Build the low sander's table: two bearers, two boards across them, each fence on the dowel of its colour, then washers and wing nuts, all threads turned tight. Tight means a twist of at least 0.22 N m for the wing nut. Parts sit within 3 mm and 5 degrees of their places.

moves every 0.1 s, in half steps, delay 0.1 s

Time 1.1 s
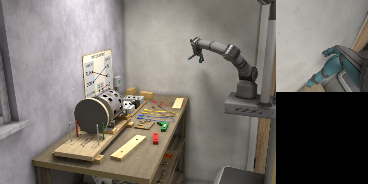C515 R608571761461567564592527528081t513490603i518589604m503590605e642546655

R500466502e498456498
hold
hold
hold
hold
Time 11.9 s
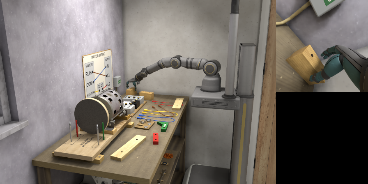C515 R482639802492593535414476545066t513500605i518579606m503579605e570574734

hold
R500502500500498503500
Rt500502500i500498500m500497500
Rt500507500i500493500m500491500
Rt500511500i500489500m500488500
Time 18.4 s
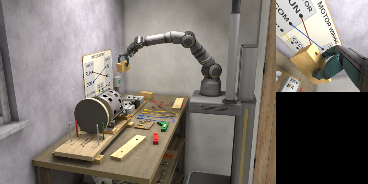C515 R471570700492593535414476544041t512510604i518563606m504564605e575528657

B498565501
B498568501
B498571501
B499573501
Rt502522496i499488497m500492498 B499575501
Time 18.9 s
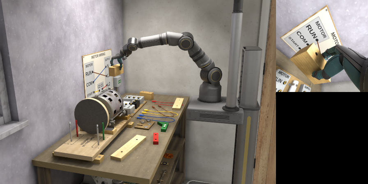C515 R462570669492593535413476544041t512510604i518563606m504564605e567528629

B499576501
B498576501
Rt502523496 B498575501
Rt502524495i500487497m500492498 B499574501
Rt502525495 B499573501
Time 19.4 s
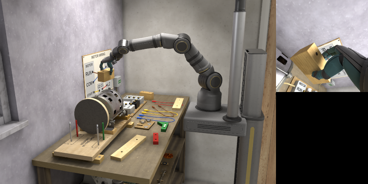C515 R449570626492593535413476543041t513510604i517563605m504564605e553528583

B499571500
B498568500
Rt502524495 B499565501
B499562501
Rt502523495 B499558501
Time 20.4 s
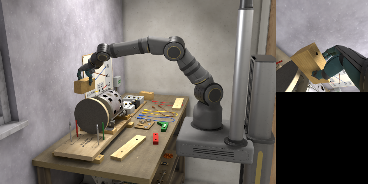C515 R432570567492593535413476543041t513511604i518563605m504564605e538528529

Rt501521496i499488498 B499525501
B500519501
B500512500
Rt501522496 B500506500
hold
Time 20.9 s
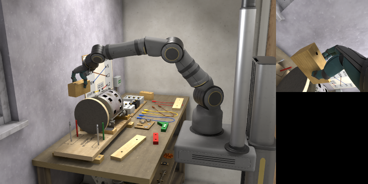C515 R429570555492593535413476543041t513510604i517563605m504564605e534528516

Rt501521497i500488498
hold
hold
R489520496500496500500
R477546491499492498500t501522496
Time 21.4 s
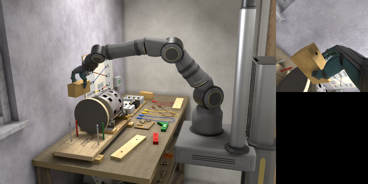C515 R429570555492593535413476543041t513510605i518563605m504564605e534528516

R463580490497486497500
R452600493495482497500t501523495i500487497
R448612510495480497500
R448610526496482498500
R457594536496486498500
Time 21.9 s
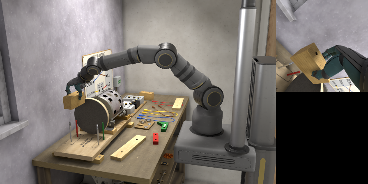C515 R420589554490594532408479533041t513510605i518563605m504564605e524537519

R468570533497490500500
R481540521t500522496i499488497
hold
hold
hold
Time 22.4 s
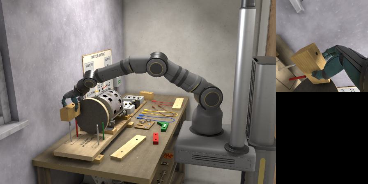C515 R414601559489595530406480528041t513510604i518563605m504564605e520543523

hold
hold
R501496502
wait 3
R504502502
R508506504500502500500
R512508505
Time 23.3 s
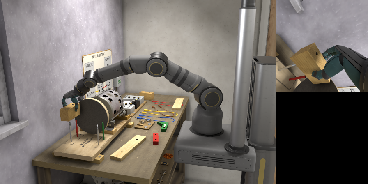C515 R415601559489595530406480528041t513510604i518563605m504564605e520543523

R511508507500502500500
R507508505500502500500
R504508505
R503510503
R501512502t502521496i499489498
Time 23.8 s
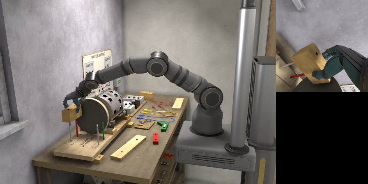C515 R416603560489595531407480530041t513510604i518563605m504564605e520543522

R501516502
R500518500
R500520500t501522496i500488498
R500524500
R501540502
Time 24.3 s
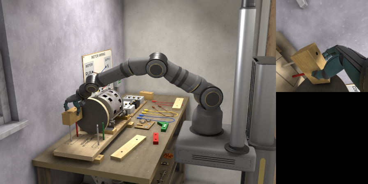C515 R416607560489595531407480530041t513510604i518563605m504564605e519544522

R501560502
R501572502
R501576502
R501570502
R501560502
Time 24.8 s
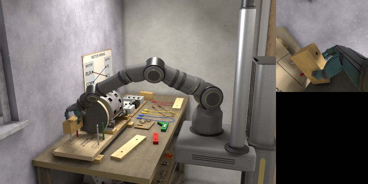C515 R416621560489595531407480530041t513510604i518563605m504564605e515551520

R502542499
R501528502
R501518502
R501514502
R501508502
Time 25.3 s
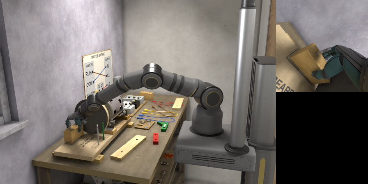C515 R416629560489595531407480530041t513510604i518563605m504564605e514556519

hold
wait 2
Rt500511499i500494499m500496499
Rt499500500i500499500m500499500
Rt500499500i500501500m500501500
Rt500499500i500502500m500502500
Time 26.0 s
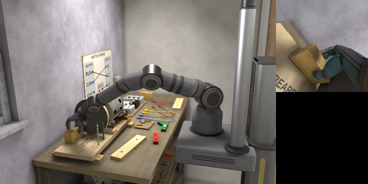C515 R416630560489595531407480530043t513509605i518564605m504565605e514556519

R501500502t500499500i500502500m500502500
Rt500498500i500503500m500503500
Rt500493500i500509500m500508500
Rt500494500i500509500m500508500
Rt500497500m500506500
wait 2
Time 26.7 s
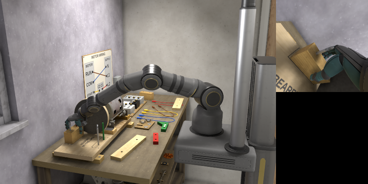C515 R416630560489595531407480530060t513502605i518575605m504575605e514556519

hold
R499478496
R497458490
R494436481
R493426477i500501500m500501500
R493420470
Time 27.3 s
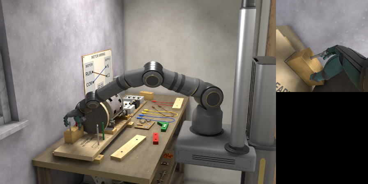C515 R415622557489595531407480530060t513502605i518575605m504575605e516551518

R494416471502496499500
R502410490504488499500
R511402517507478499500
R520394538509472498500
R523388549509468498500
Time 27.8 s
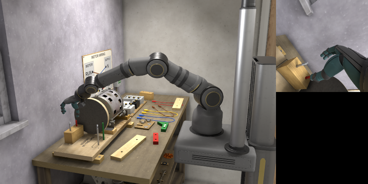C515 R416602556486593533404479519061t513502605i518576605m503576605e522540523

R524388550509468498500
R526394549509470498500
R521412540507474499500
R516434531504480499500
R510462518
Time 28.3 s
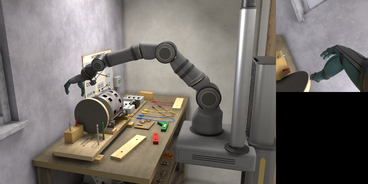C515 R421581566480592535402480497061t513502605i518576605m503576605e531531536

R505482509502494499500
hold
hold
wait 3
R498502501
hold
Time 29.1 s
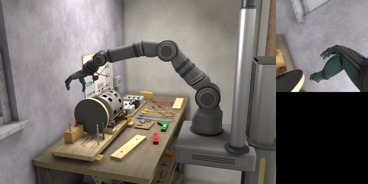C515 R421579567480592535402481495061t513502605i518576605m503576605e532531537

hold
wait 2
B500497500
B500490500
B500482500
B500475500
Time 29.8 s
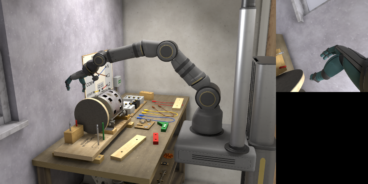C515 R422579569480591535402481495061t513502605i518576605m503576605e533531541

B500468499
B500462499
B500456499
B500450499
B500444499
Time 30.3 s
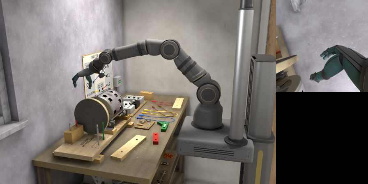C515 R427579588480592535402481495061t513502605i518576605m503576605e539531561

B500439499
B500436499
B500433499
B500430499
B500427499
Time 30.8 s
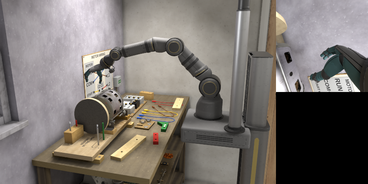C515 R437579620480592535402481495061t513502605i518576605m503576605e549531594

B500426499
B500425499
B500426499
B500427499
R500500500 B501429499
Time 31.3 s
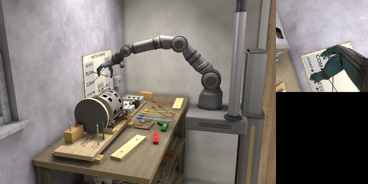C515 R449579659480592535402481496061t513502605i518576605m503576605e561531632

B501431499
B500434499
B500438499
B500442499
B500447499
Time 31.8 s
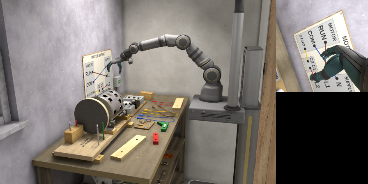C515 R460579693481592535402481496061t513502605i518576605m503576605e571531664

B500453500
B500459500
B500465499
B500472499
B500479500
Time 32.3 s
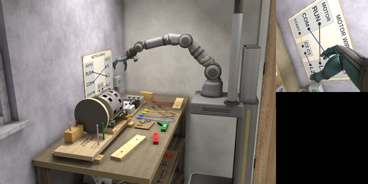C515 R467579715481592535402481496061t513502605i518576605m503576605e577531684

B500486500
hold
hold
hold
hold
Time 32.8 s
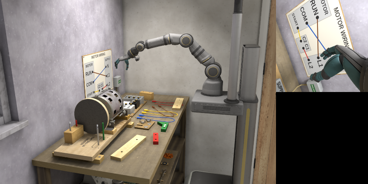C515 R468579719481592535402481496061t513502605i518576605m503576605e579531688

hold
hold
hold
R512512514502494499500
R527526527504486499500
R545546545507476499500
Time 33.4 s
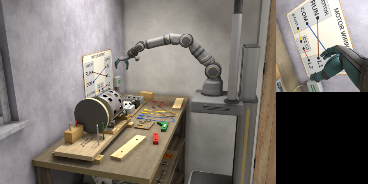C515 R469580720480591535402481494061t513502605i518576605m503576605e580530689

R559560558509468498500
R567570567510462496500
R571572571511460498500
R571572571511460498500
R572570573511460498500
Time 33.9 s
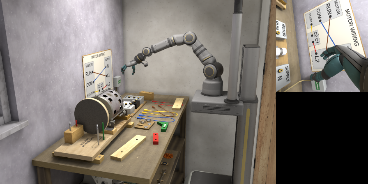C515 R482594733473589536406485469061t513502605i518576605m503576605e591531709

R571570571511458498500
R572568573511458498500
R570570574511460498500
R570570574511460498500
R569574572511460498500
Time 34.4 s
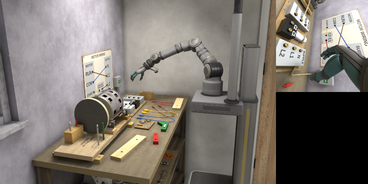C515 R497610748464587535420490441061t513502605i518576605m503576605e605546729

R571574571511460498500
R569572570511460498500
R567568567511462498500
R554558556509468498500
R540544539506478498500
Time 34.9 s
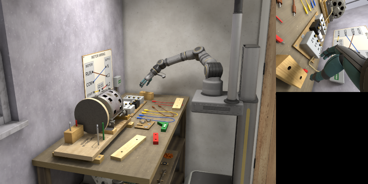C515 R512625763455584530441497419061t513502605i518576605m503576605e613563738

R523524523504488499500
hold
R501502502502498499500
hold
hold
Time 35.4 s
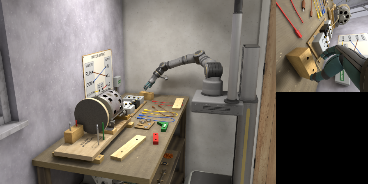C515 R516629767454584528447500415061t513502605i518576605m503576605e613566738

R498514501t500502500i500498500m500497500
R497530503t500504500m500499500
R497542503t500514500i499491500m500495500
R498542501t500502500i500498500m500498500
R499540498t500509500i500493500m500495500
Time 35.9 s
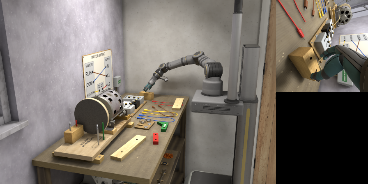C515 R516635767454584528447500415049t513510605i518571605m504573605e612569739

R499534498t500496500i500502500m500499500
R497522500m500501500
Rt500495500
R500502500m500501500
Rt500502500i500498500m500497500
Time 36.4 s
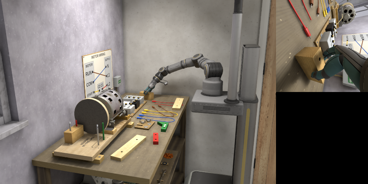C515 R516640767454584528447500415052t513508605i518572606m504572605e611572739

Rt500508500i500492500m500491500
Rt500502500i500499500m500499500
Rt500512498i500492499m500496499
Rt501522495i500486497m500493498
Rt502530492i500480496m500490498
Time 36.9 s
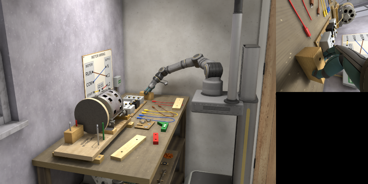C515 R516640767454584528447500415040t513514604i518566605m504567605e611572739

hold
Rt503530491i499478495m500487497
hold
Ri499479495
Rt502530491i499480496m500489498
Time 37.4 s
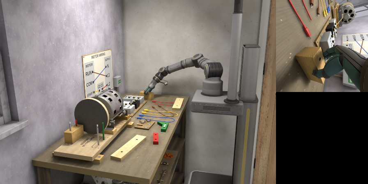C515 R516640767454584528447500415039t513514605i518565605m503566605e611572739

Rt502528492i500481496m500490498
R500496500t502525493i500483496m500491498
R500478500t501523494i500484497
R499456498500502500500t501521495i499485497m501492498
R496430498500510500500i499486497
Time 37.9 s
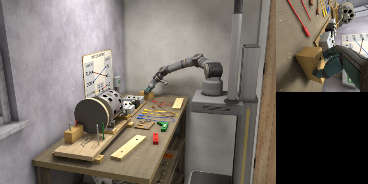C515 R516637767454584528447500415040t513514605i518565605m503566605e612570739

R492408497500520500500
R488392495500530500500
R483384493500536500500
R482380492500540500500t501523494i500485497m500491498
R479380492500542500500
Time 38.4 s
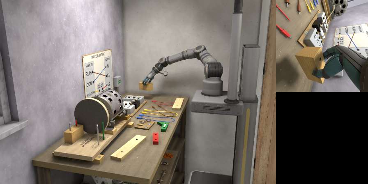C515 R513615767462584538430500428040t513514604i518565605m504566605e614552734

R479378492501544502500
R479378492501544502500t502525494i499483497
R479378492500544500500
R479380494500544500500
R479380494500542500500
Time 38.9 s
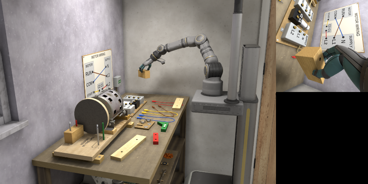C515 R510591766474584548412500452039t513514604i517565605m504566605e612536723

R479384494500542500500
R485402495500534500500
R488424495501526502500t501524494i500484497
R494456500501516502500
hold
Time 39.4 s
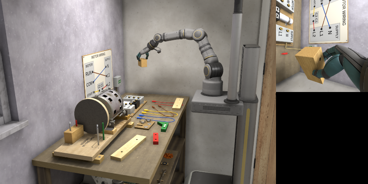C515 R507569764488584553403500477039t513514604i518565605m504566605e604525708

R498494501500502500500
hold
R500500500
hold
hold
B500501500
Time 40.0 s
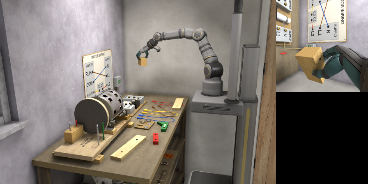C515 R507569765488584553402500478039t513514604i518565605m504566605e604525708

Rt501523495i499485497 B500505500
B500510500
B500516500
B500521500
B500527500
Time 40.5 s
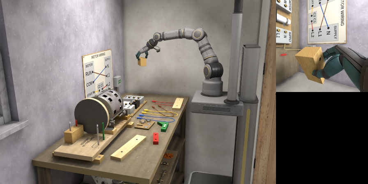C515 R505569760488584553402500478040t513513605i517565605m504566605e602525702

B500532500
B500537500
B500541500
B500546500
B500550500
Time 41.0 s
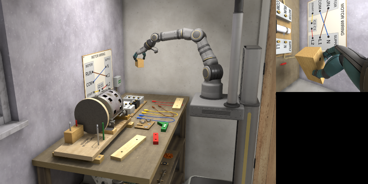C515 R500569745488584553402500478040t513513605i517565605m504566605e598525687

B500554500
B500558501
B500562501
B500565500
B500568500
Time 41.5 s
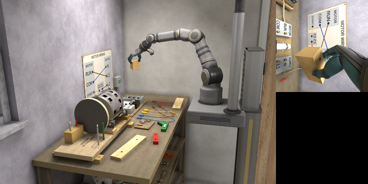C515 R490569713488584553402500478040t513513605i517565605m504566605e586525653

B500570500
B501572500
B501574500
B500575500
B500576500
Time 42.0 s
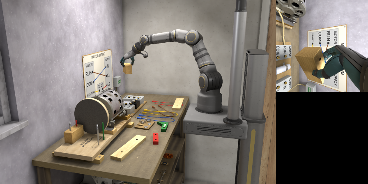C515 R478569677488584553402500478040t513513605i517565605m504566605e575525616

B500577500
B500577501
B500576501
B500576500
B500575500
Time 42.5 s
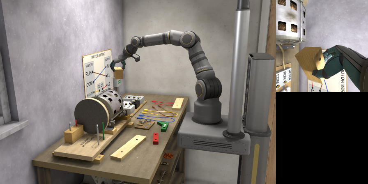C515 R466569638488584553402500478040t513513605i517565605m504566605e562525578

B500573500
B500571500
B500569500
B500567500
B500564500
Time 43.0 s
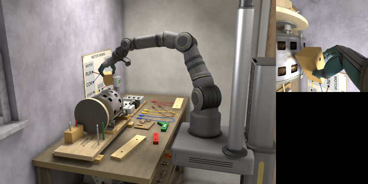C515 R454569602488584553402500478040t513513605i517565605m504566605e551525542

B500561500
B500557500
B500553500
B500549501
B500544501
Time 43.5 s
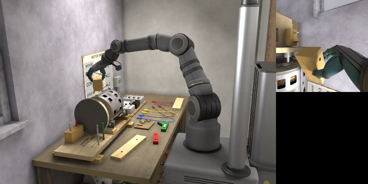C515 R445569573488584553402500478040t513513605i517565605m504566605e542525514

B501540500
B501535500
B500530500
B500524500
B500519500
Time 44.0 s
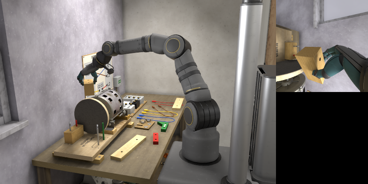C515 R439569555488584553402500478040t513513605i517565605m504566605e537525499

B500514500
B500509500
hold
hold
hold
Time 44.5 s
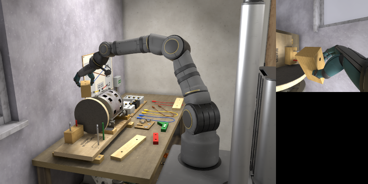C515 R437569549488584553402500478040t513513605i517565605m504566605e535525493

hold
hold
R489516488500508500500
R482536476500518500500
R478564463500528500500
